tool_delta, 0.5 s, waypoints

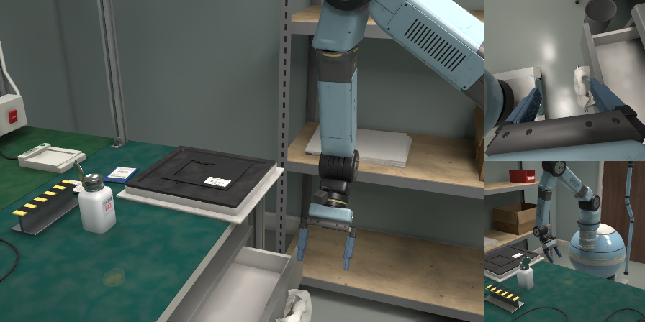R 176 660 923, -20 82 -54, -94 0 35, 94. Camera 1330, 0 41 91, 100 1 0

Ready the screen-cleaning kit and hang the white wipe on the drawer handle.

done
